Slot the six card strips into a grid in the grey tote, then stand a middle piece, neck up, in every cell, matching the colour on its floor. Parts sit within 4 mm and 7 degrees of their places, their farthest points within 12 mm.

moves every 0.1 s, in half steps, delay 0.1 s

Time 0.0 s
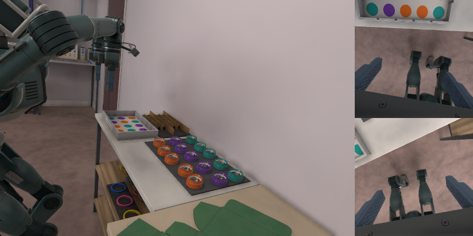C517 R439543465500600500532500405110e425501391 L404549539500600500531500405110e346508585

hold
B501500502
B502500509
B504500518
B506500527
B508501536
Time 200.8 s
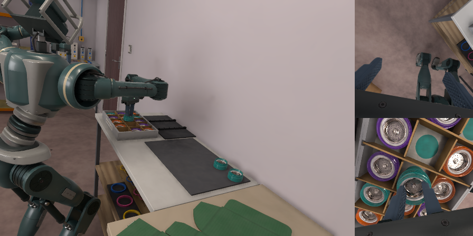C517 R441607571499600500458500409029e484548509 L332549596500600500589500455110e264519572

R501542502
R500538500
R499530498
R499516498
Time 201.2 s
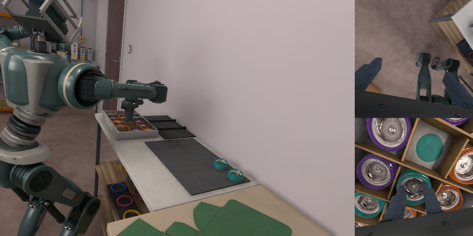C517 R441614572499600500457500409029e483552509 L332549596500600500589500455110e264519572

hold
hold
R500508500500500500495
hold
hold
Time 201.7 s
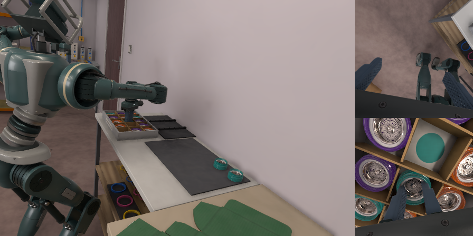C517 R441615572499600500458500409028e483552509 L332549596500600500589500455110e264519572

hold
R500506500
R500492500
R500476500500500500490
R503454497
R511444491
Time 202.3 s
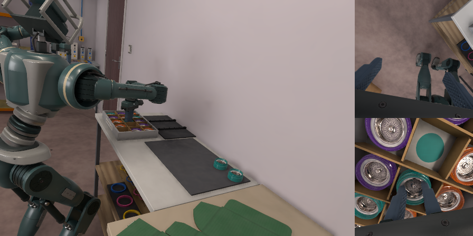C517 R441612571499600500458500409027e484550508 L332549596500600500590500455110e264519572

R540450472499500498493
R569464451499498498500
R587480439499496498500
R591492435499496498500
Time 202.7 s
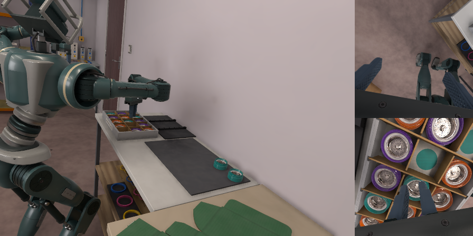C517 R451602564500600500459500409016e489546496 L332549596500600500589500455110e264519572

R575498446
R538500471499498498500
hold
hold
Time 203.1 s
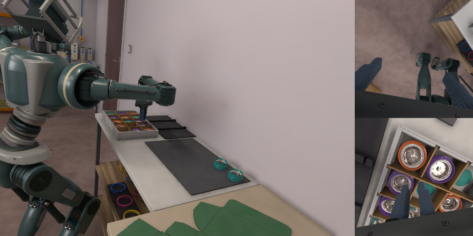C517 R464602555501600500461500408016e492546486 L332549596500600500590500455110e264519572

R521500485
R546500467500498500500
R570500450
R584500441499496498500
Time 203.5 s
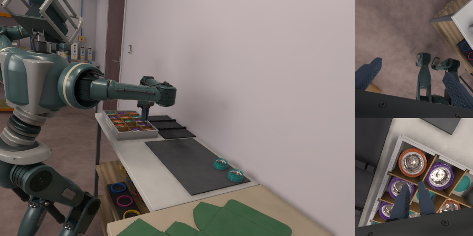C517 R470602551501600499461500408016e494547478 L332549596500600500589500455110e264519572

R591500435499496496500
R593500433499496496500
R594502432
R593502433499496498500
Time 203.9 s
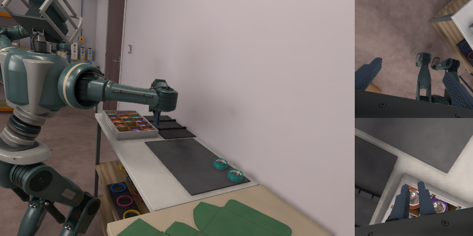C517 R489602538503600499464501407016e494547461 L332549596500600500589500455110e264519572

R593500433497496497500
R593498433497496497500
R593500433
R593502433500496497500
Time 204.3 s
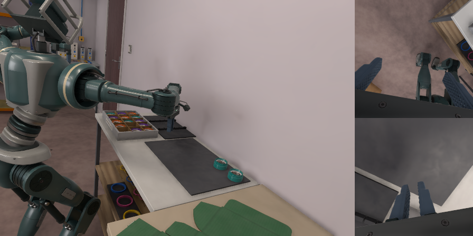C517 R509602524505600498466500406016e492547449 L332549596500600500590500455110e264519572

R593500433499496496500
R593500433499496496500
R591500435497496497500
R591500435
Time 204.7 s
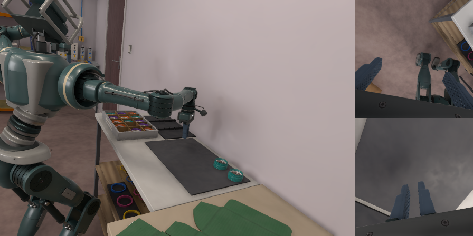C517 R528602510507600498469501405016e490547443 L332549596500600500589500455110e264519572

R593500433499496498500
R593500433499496496500
R591500435499496496500
R588500437499496496500
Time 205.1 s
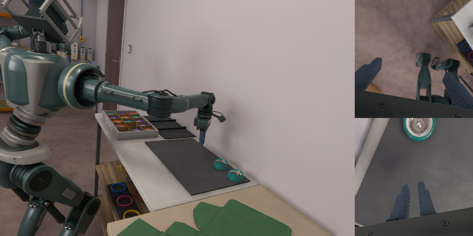C517 R548602496508600498471500404016e490548444 L332549596500600500589500455110e264519572

R576504447
R559510459499498498500e509496529 Le500500500
R539516475499498498500
R523516486
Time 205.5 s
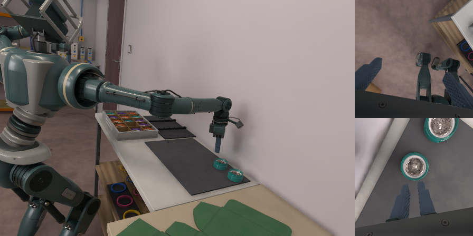C517 R562603485509600497473500404016e492547450 L332549596500600500589500455110e264519572

R509514495
hold
hold
hold
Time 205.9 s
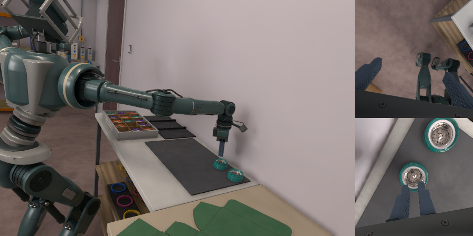C517 R564606484510599497473500404016e492548451 L332549596500600500589500455110e264519572

hold
R506514498
R512530495
R512536495
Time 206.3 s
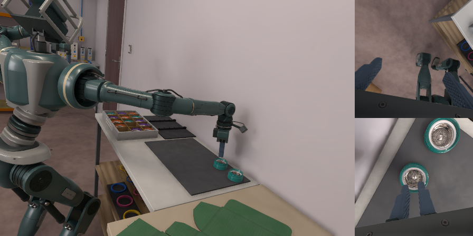C517 R565609484510599497473500404016e492548452 L332549596500600500589500455110e264519572

R507530496
R503524497
R500522500500500500518
R500516500
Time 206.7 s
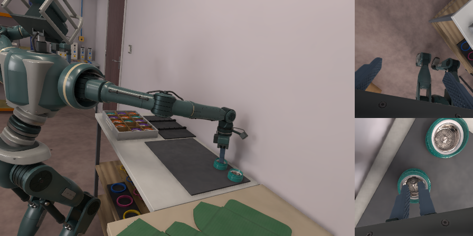C517 R566614483510599497473500404021e493550454 L332549596500600500589500455110e264519572

R500508500
hold
hold
R500478500
R497448503
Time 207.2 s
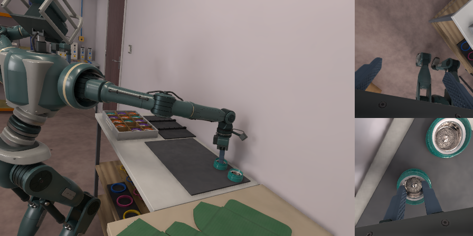C517 R566614483510600497473500404029e493550454 L332549596500600500589500455110e264519572

R483420511
R462416523
R437442540
R415476555500500500500
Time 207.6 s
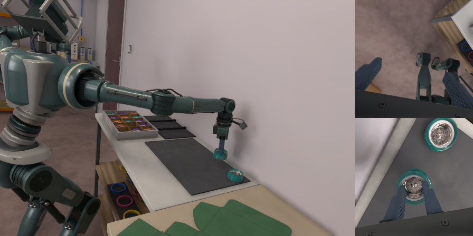C517 R561599487510599497473500404029e491547447 L332549596500600500590500455110e264519572

R403496562
R399500563
R397502564
R397502564
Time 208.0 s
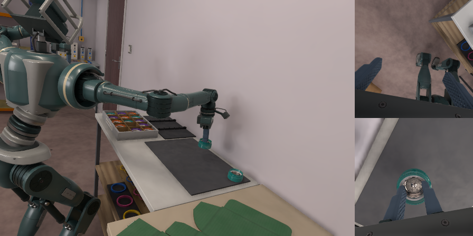C517 R541597499511599497473500404029e489547441 L332549596500600500590500455110e265519572

R397502564
R397502564
R400502564
R400500564
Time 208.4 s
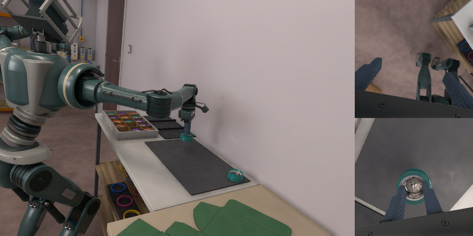C517 R520597512510599497473500404029e490547443 L332549596500600500589500455110e265519572

R399500566e513494541 Le500500500
R399500566
R400500564
R400502562500500500500
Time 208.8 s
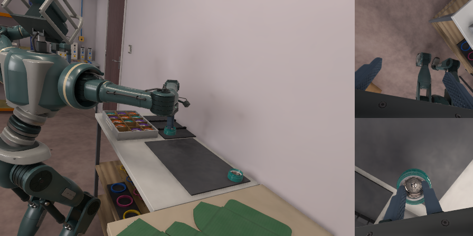C517 R498597526510599497473500404029e493546454 L332549596500600500590500455110e264519572

R400500562
R399500563
R400500564e502492590
R400500564501500502500e495488595
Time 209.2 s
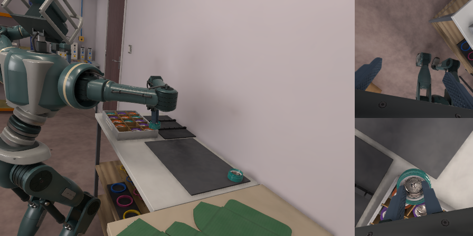C517 R477598539511599497473500404029e494546471 L332549596500600500589500455110e264519572

R402498563
R404500559
R420504551
R437510540
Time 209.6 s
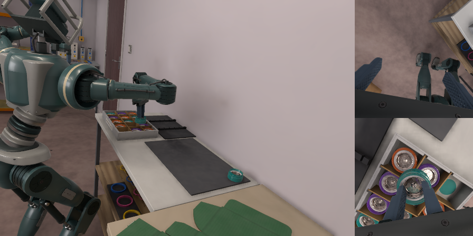C517 R457598551510599497473500404029e491544491 L332549596500600500589500455110e265519572

R461518525
R479522515
R494516505
hold
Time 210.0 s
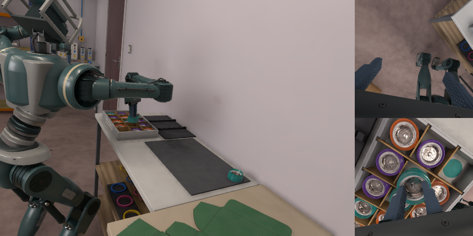C517 R450601556510599497473500404029e489546497 L332549596500600500589500455110e265519572

R500500500
hold
R500502500
R502512499
R500522497
